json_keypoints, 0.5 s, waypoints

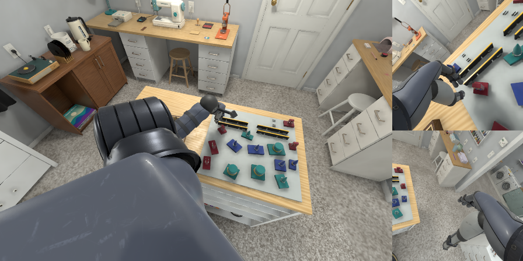R 496 -114 1337, 0 0 -100, 100 0 0, 96, tips 15 -12 123, 21 106 124, 4 106 125, -13 107 122, -28 104 102. L 435 474 943, 1 -1 -100, -84 -55 0, 13, tips 15 -32 124, 23 -60 125, 7 -61 125, -10 -40 66, -21 -39 59. Base. Head 62 54. Camera 84 65 1574, 28 51 -81, 88 -47 0
{"right": {"points": [495.6, -113.5, 1456.7, 437.6, -113.6, 1336.6, 553.6, -113.6, 1336.7], "thumb": [14.9, -12.1, 123.1], "index": [21.1, 105.7, 124.2], "middle": [4.0, 106.3, 125.3], "ring": [-12.5, 106.7, 121.6], "little": [-28.1, 104.4, 102.2]}, "left": {"points": [434.3, 474.9, 1063.4, 421.3, 464.8, 943.4, 449.2, 482.9, 943.4], "thumb": [14.7, -32.4, 124.4], "index": [23.3, -60.4, 125.1], "middle": [6.6, -60.8, 125.0], "ring": [-10.0, -39.9, 65.9], "little": [-21.3, -38.7, 59.2]}, "base": [0.0, 0.0, 0.000], "head": [1.078, 0.947]}

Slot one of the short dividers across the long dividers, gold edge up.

{"right": {"points": [496.1, -113.8, 1456.5, 438.1, -113.8, 1336.5, 554.1, -113.8, 1336.5], "thumb": [14.9, -12.0, 123.1]}, "left": {"points": [513.2, 438.3, 1036.5, 501.7, 426.7, 916.5, 525.3, 450.5, 916.6], "thumb": [14.7, -31.9, 125.1], "index": [23.3, -60.3, 125.1], "ring": [-10.0, -39.8, 65.9], "little": [-20.6, -38.9, 58.5]}, "head": [1.077, 0.946]}
